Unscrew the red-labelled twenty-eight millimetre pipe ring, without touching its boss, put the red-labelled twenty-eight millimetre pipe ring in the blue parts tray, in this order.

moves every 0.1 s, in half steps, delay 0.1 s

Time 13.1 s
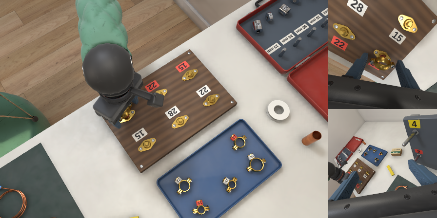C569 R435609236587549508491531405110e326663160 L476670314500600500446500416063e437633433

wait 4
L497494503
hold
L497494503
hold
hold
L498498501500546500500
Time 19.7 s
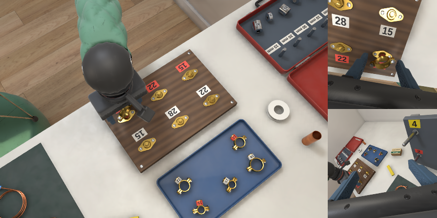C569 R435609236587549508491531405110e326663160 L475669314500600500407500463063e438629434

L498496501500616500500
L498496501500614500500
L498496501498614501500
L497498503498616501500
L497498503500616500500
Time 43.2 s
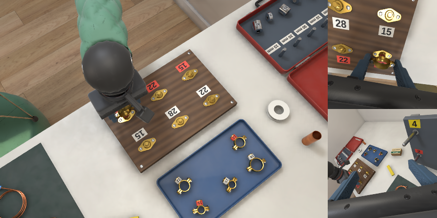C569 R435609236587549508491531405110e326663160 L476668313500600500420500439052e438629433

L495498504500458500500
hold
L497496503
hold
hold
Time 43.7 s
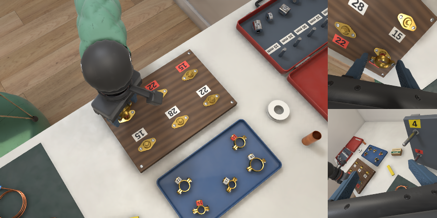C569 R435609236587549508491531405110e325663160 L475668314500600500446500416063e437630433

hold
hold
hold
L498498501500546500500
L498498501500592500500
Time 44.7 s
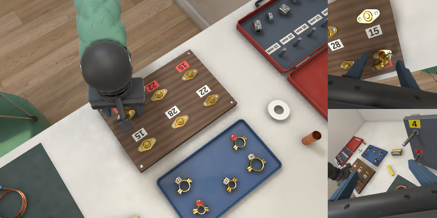C569 R435609236587549508491531405110e325663160 L475668314500600500400500505063e438627434

L499498503500614500500
L499498503500618500500
L499496503500618500500
L498496501500614500500
L498496501500616500500
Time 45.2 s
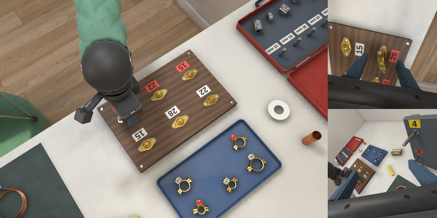C569 R435609236587549508491531405110e325663160 L475668314500600500463500593063e438622435

L496498502500614500500
L496496502500612500500
L498496501500598500500
L499496503500576500500
L499498503500542500500
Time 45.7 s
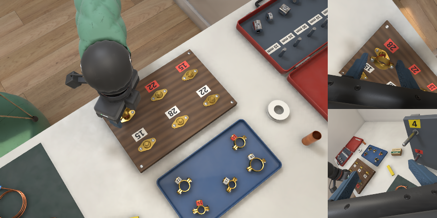C569 R435609236587549508491531405110e325663160 L475668314500600500545500589063e439620435

L499496503500516500500
L498496501
L498496501500500500481
L496498502
hold
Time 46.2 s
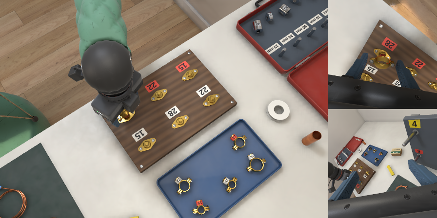C569 R435609236587549508491531405110e325663160 L475668314500600500556500583062e439619435

hold
hold
hold
L498498501500492500500
L499498503500454500500
L499496503500412500500
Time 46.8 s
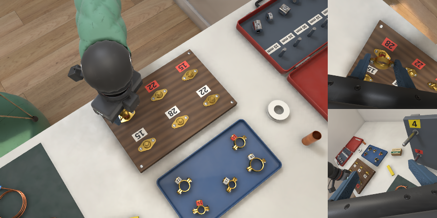C569 R435609236587549508491531405110e325663160 L475668314500600500552500585052e439620435

L499496503500388500500
L499496503500382500500
L499496503500384500500
L499496503500382500500
L499496503500384500500
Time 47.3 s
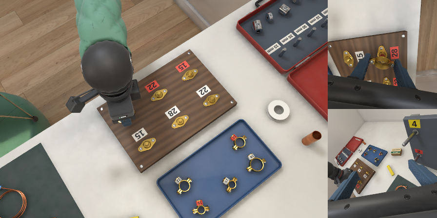C569 R435609236587549508491531405110e325663160 L475668314500600500466500594052e438622434

L499496503500384500500
L497496503500386500500e500524489
L497496503500386500500
L498496505500382500500
L498496505500386500500
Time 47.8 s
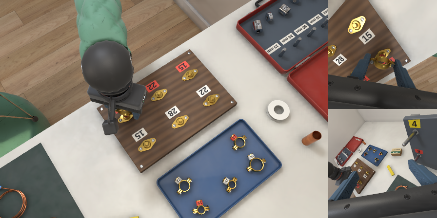C569 R435610236587549508491531405110e325663160 L475668313500600500402500517052e438626434

L497496503500384500500
L497496503500388500500
L495496504500400500500
L495498504500426500511
L495498504501456502500
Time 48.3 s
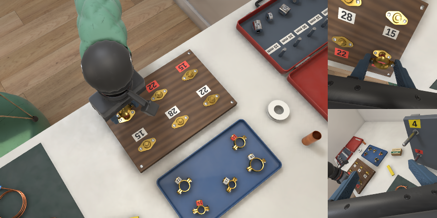C569 R435609236587549508491531405110e325663160 L476668313501600499436500423052e438630433

hold
hold
hold
hold
hold
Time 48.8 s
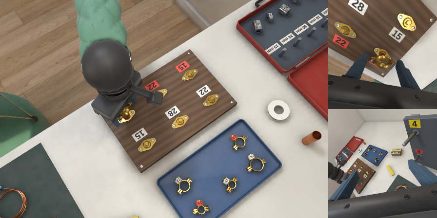C569 R435609236587549508491531405110e325663160 L475668314500600500446500416063e437630433

L499496503499546498500
L499496503499592498500
L499496503500612500500
L498496501500616500500
L498496501500614500500
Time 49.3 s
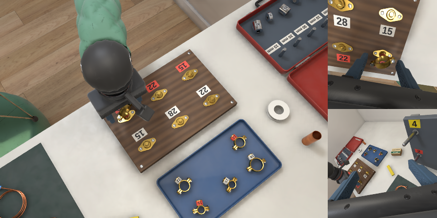C569 R435609236587549508491531405110e325663160 L475668314500600500411500455063e438628434

L496496502500616500500
L496496502500614500500
L498498501500616500500
L499496503500618500500
L499496503500618500500
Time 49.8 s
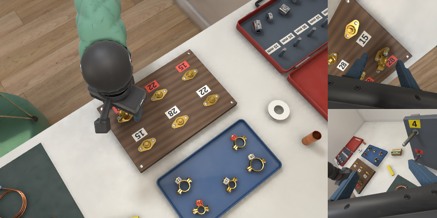C569 R435609236587549508491531405110e325663160 L475668314500600500415500553063e438624434

L499496503500616500500
L498498501500616500500
L498498501500616500500
L498496501500612500500
L498496501500596500500
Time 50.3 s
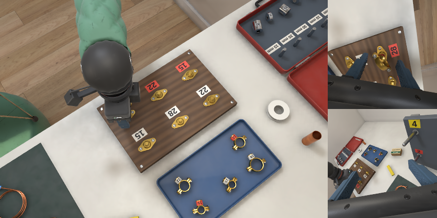C569 R435609236587549508491531405110e325663160 L475668314500600500514500599063e439620435

L496496502500576500500
L497498503500544500500
hold
hold
L498496501500500500481
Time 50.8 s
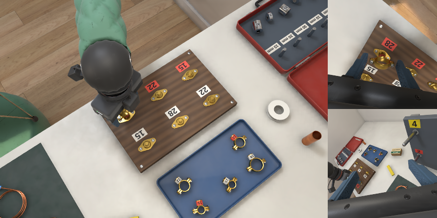C569 R435609236587549508491531405110e325663160 L475668314500600500556500583063e439619435

hold
hold
hold
hold
hold
L497498503500492500500
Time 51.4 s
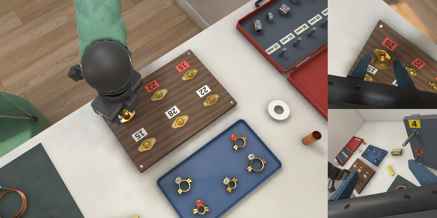C569 R435609236587549508491531405110e325663160 L475668314500600500556500583052e439619435

L497498503500454500500
L497498503500412500500
L497498503500386500500
L499498503500384500500e501524487
L499498503500382500500
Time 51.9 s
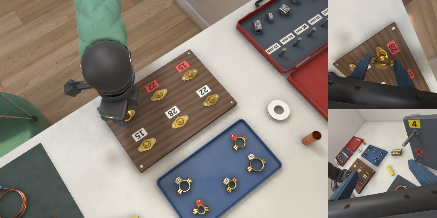C569 R435609236587549508491531405110e325663160 L475668314500600500508500600052e439620435

L497498503500382500500
L497498503500382500500
L497498503500384500500
L497498503500384500500
L497498503500382500500
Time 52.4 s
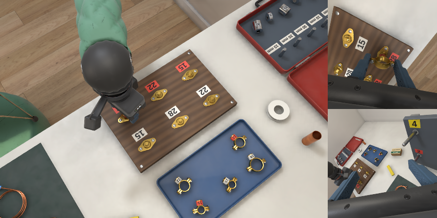C569 R435610236587549508491531405110e325663160 L475668314500600500412500547052e438625434

L497498503500384500500
L497498503500384500500
L497498503500384500500
L497498503500386500500
L497498503500402500500
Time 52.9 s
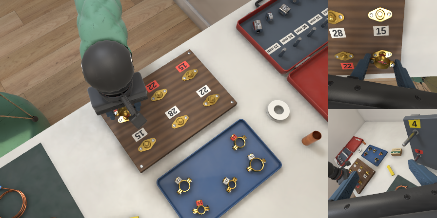C569 R435609236587549508491531405110e325663160 L475668313500600500410500457052e438628433

L497498503500424500511
L497498503500458500500
L497498503500484500500
hold
hold
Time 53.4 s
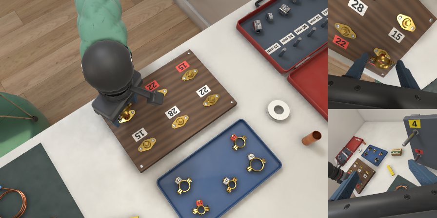C569 R435609236587549508491531405110e325663160 L475668314500600500447500415063e438630433

hold
hold
L496496502500548500500
L496496502500594500500
L499496503499614498500
L499496503499614498500
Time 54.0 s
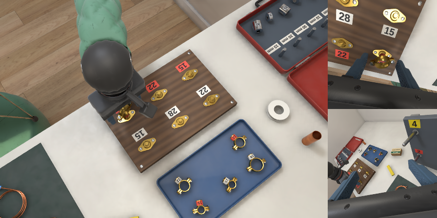C569 R435609236587549508491531405110e325663160 L475668314500600500416500446063e438628433

L498496501500614500500
L498496501500614500500
L498498501500614500500
L497498503500618500500
L499496503500618500500
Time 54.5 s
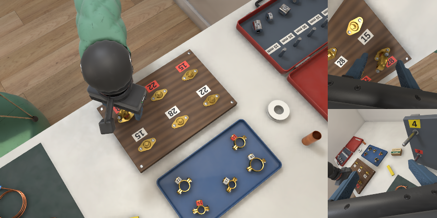C569 R435609236587549508491531405110e325663160 L475668314500600500415500553063e438623434

L499496503500616500500
L498496501500614500500
L496498502500614500500
L498496501500616500500
L498496501500612500500
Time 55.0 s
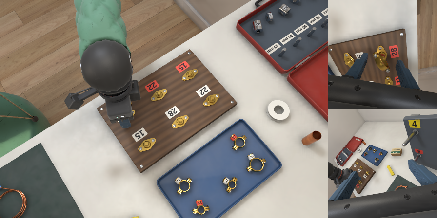C569 R435609236587549508491531405110e325663160 L475668314500600500503500600063e439620435

L498496501500596500500
L499498503500574500500
L499498503500542500500
hold
L496496502
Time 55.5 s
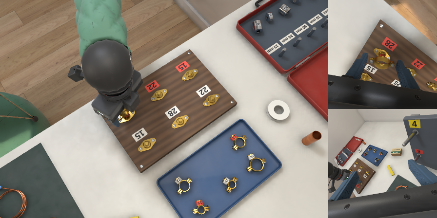C569 R435609236587549508491531405110e325663160 L475668314500600500555500583063e439619435

L496496502500498500481
hold
L499498503500500500500
hold
hold
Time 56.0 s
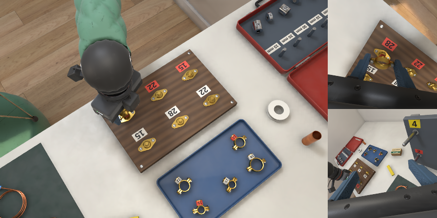C569 R435609236587549508491531405110e325663160 L475668314500600500555500584052e439619435

hold
L498498501500492500500
L498498501500454500500
L498496501500412500500
L499496503500388500500
L499496503500386500500e499522494
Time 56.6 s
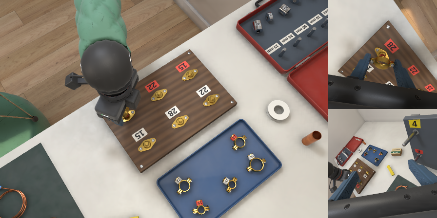C569 R435609236587549508491531405110e325663160 L475668314500600500516500599052e439620435

L499496503500382500500
L499496503500384500500
L499494503500384500500
L499494503500384500500
L497494503500382500500
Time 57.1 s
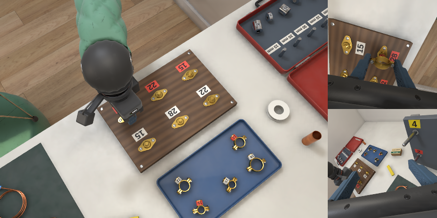C569 R435609236587549508491531405110e326663160 L475667313500600500430500572052e438623434

L497494503500384500500
L497494503500384500500
L497494503500382500500
L497494503500384500500
L497492503500386500500
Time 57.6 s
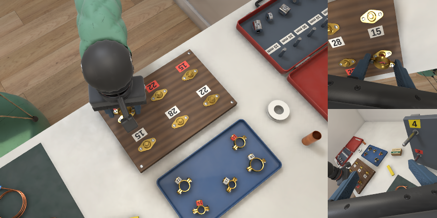C569 R435609236587549508491531405110e326663160 L475667313500600500403500476052e438626434

L495492504500406500500
L495492504500426500500
L497496503500460500500
L501498502500486500500
hold
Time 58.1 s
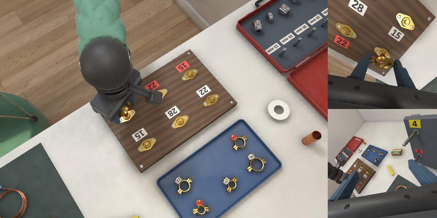C569 R435609236587549508491531405110e325663160 L475667314500600500446500416052e438629434

hold
L504478498499500498500e503502486
L514462492497500493500
L540452476489498479500
L569454462481498467500
